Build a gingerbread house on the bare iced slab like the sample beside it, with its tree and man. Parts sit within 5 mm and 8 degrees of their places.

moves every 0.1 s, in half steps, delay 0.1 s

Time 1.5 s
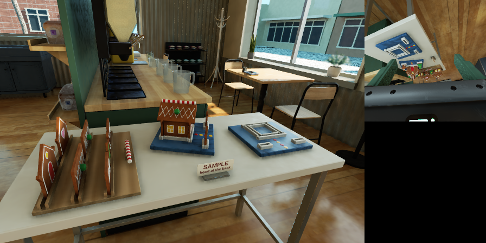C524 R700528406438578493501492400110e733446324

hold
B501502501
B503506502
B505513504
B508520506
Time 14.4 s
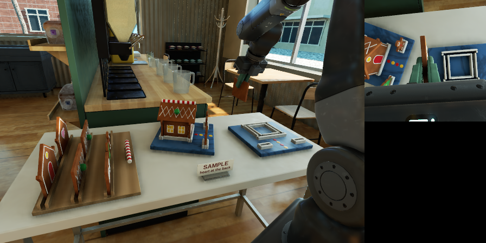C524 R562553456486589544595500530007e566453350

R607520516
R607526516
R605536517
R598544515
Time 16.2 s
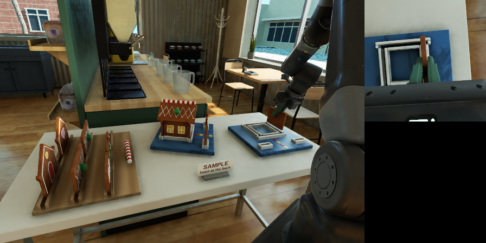C524 R608587463486589544595500530007e587469377

hold
hold
R499500498
R498504499
R497508497
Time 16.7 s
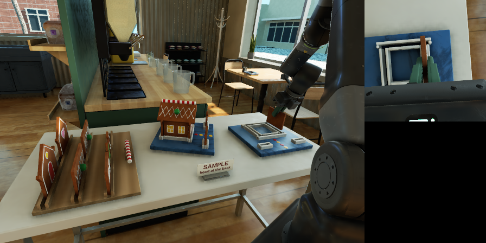C524 R608587463486589544595500530007e587470377

R499510496
R499510498
R499510498
R499508498
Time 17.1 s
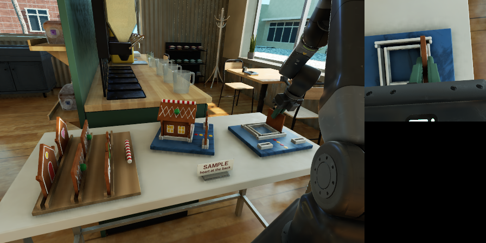C524 R608589463486589544596500530007e587471378

R499508498
R499510498
R499510498
R499506498
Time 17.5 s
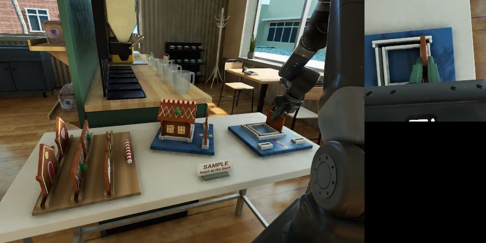C524 R608592463486589544595500530007e587472380

hold
hold
hold
R499498498501500502519
hold
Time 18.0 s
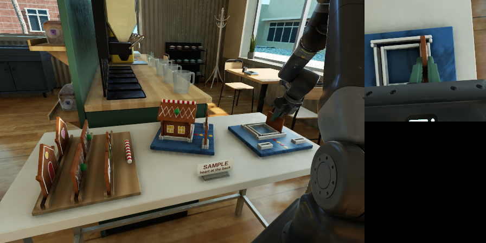C524 R608593463486589544595500530007e587472380

hold
hold
hold
hold
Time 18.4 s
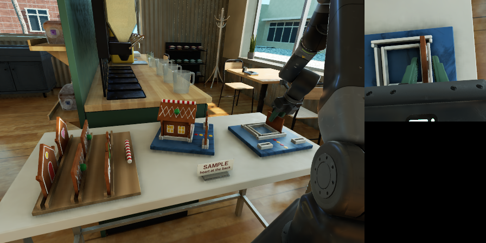C524 R608593463486589544595501530026e588472380

hold
hold
hold
R499478498
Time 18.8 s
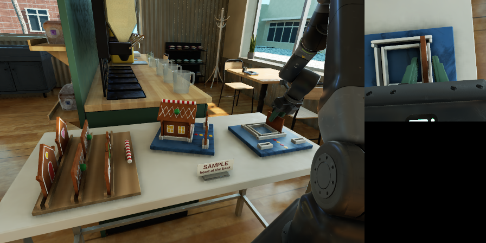C524 R608593463486589544595501530026e588472380

R499456498
R497434497
R494426493501498498500
R476430484502488493500
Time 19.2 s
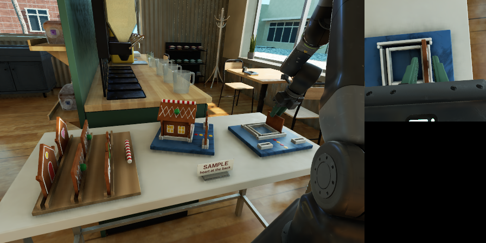C524 R607583463486589544595501530026e586467373

R458444473503480489500
R442458465504472486500
R434470459504466484500
R431480456504466484500
